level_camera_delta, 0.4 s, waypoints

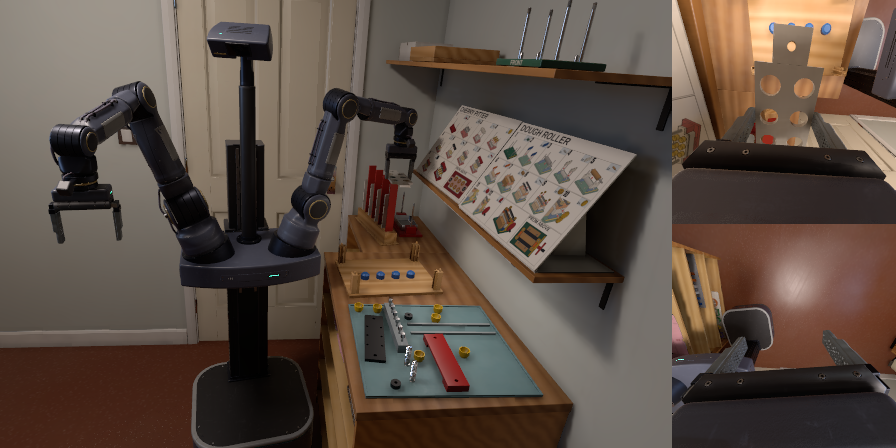R -549 424 896, 0 100 0, -96 0 -28, 110. L 267 406 1560, 0 100 0, -99 0 -11, 79. Base. Camera 772, 2 37 93, 100 -7 0

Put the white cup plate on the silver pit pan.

R500499503500500500500 L500500503500500500491 B408515501
